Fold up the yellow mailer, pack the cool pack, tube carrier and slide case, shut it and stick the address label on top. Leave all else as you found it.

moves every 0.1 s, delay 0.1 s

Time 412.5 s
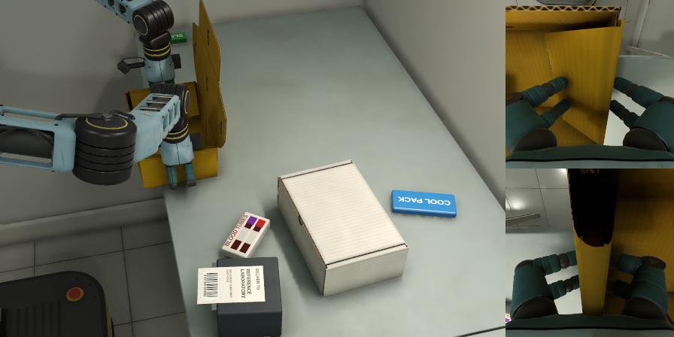C542 R456748512500600503476497597002t519490607i519509606m481509606r481490607e441664442 L443736566500600500476500597054t519535618i519465618m481464618r481535617e383672613

Lt500493495i500499500r500493495
L499503500i500499500
L499505500500499500500t500494495i500499500r500494495
L499508501501499500500t500496496i500499500r500496496
L499510501t500497499i500507498m500508498r500495499
L499511502t500499501i500508498r500497500
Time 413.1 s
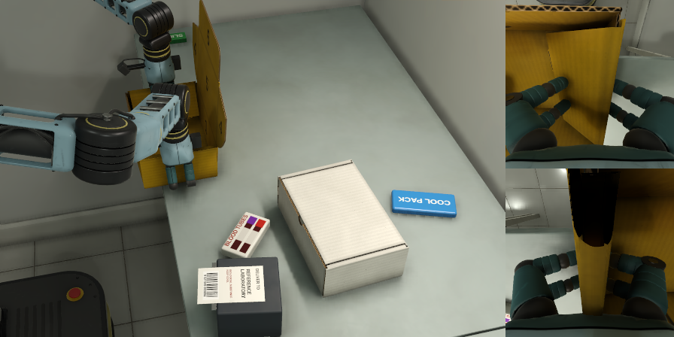C542 R456748512500600503476497597002t519490607i519509606m481509606r481490607e441664442 L442737566500600500475500597046t519528612i519465617m481464618r481528612e383673613

L499511502t500498500i500510496m500510496r500495499
L499510503501500501500t500496498i500509496m500509496r500494498
L499508503i500506497m500506497
L499507502501500500500t500496498i500505497m500505497r500495498
L499506502501500500500t500497498i500506496m500507495r500495497
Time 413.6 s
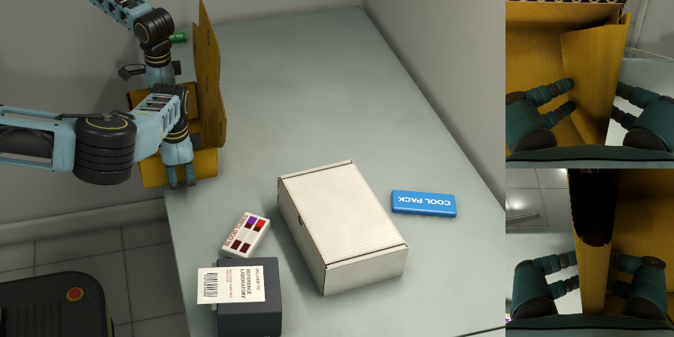C542 R456748512500600503476497597002t519490607i519509606m481509606r481490607e441664442 L442741567499600501475499597034t519524611i519475614m481474614r481523611e383674612

L499505502t500496497i500507495m500508494r500494496
L499504502501501500500t500495496i500508494m500508493r500493495
L499503502t500492496i500509493m500509493r500490495
L500503502500500500500
L500501501499500500500t500494498i500507496m500506497r500491496
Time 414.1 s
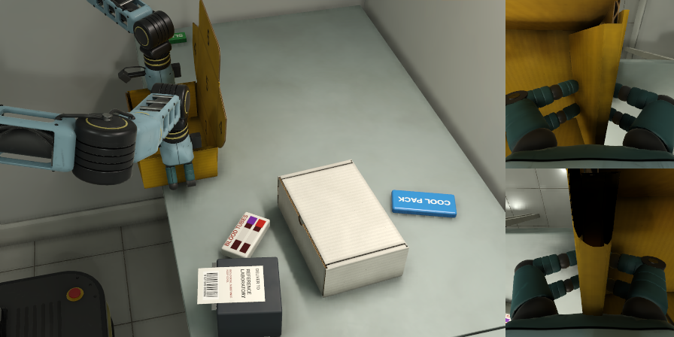C542 R456748512500600503476497597002t519490607i519509606m481509606r481490607e441664442 L442743568500600502475498597020t519518607i519482607m481482607r481518607e382674613

L500501501t500494498m500505498r500491496
L500501501498500499500i500507497m500506498
L500501502t500495497r500491495
L499501502t500495497i500508496m500507497r500491495
L499501503499500500500t500495497
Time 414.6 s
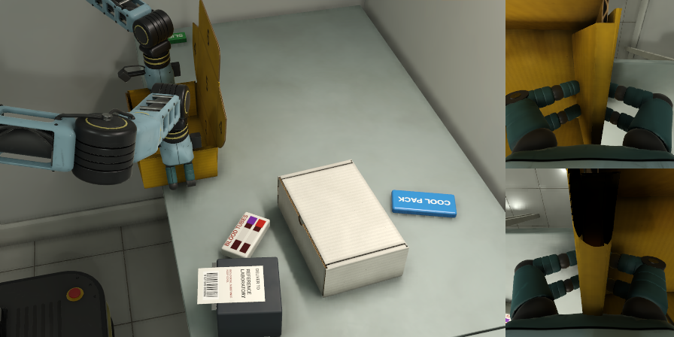C542 R456748512500600503476497597002t519490607i519509606m481509606r481490607e441664442 L441743569500600500475500597017t519516607i519482607m481482607r481515606e381674613

L499501504i500509495m500508496r500490494
L499501504499500500500t500494496i500510494m500509495
L499501504498500500500i500511494m500510495r500490493
L499500503498500500500r500490493
L499500503498500500500t500494495i500512493m500511494r500489492
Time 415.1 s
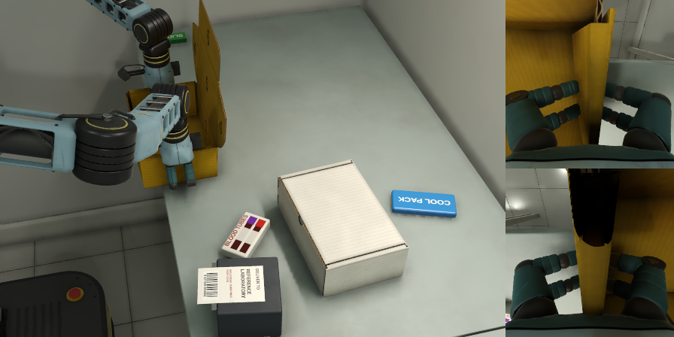C542 R456748512500600503476497597003t519490607i519509606m481509606r481490607e441664442 L441743569501600498475502597016t519514606i519482608m481482608r481514606e380674614

hold
Lt500494495i500512492m500511494r500489491
L500500501m500511494r500489491
Lt500494494i500511493r500489491
hold
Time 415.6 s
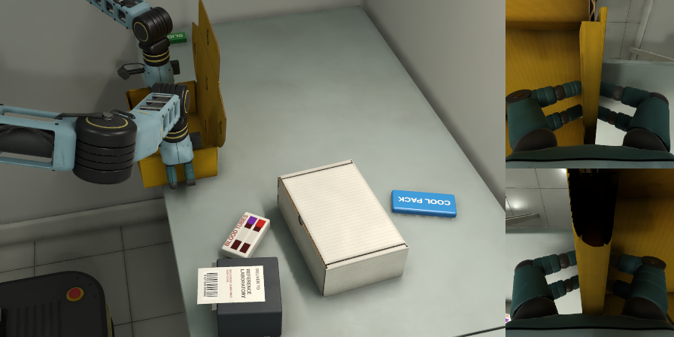C542 R456748512500600503476497597003t519490607i519509606m481509606r481490607e441664442 L441743570501600497475504597009t519512606i519487606m481486606r481511605e379674615

Lt500495494i500508495m500507496
Lt500490493i500511495m500511496r500486491
Lt500490492i500512494r500486490
Lm500511495
Lt500491492i500513491m500512492r500486488
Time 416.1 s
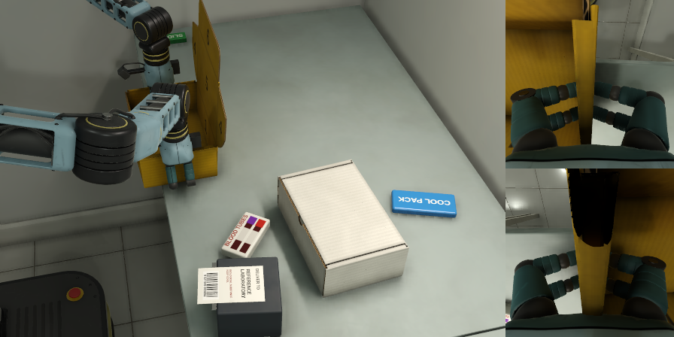C542 R456748512500600503476497597003t519490607i519509606m481509606r481490607e441664442 L441743570501600496475504597003t519509605i519489606m481489607r481508604e379674615

Lt500492493i500512493m500511494r500487489
L501503499t500494495i500508496m500506497r500490492
L501506499t500496496i500505498m500504499r500492494
L500508498t500496497i500503499m500502500r500494495
L500511498t500497498i500502500m500501501r500495497
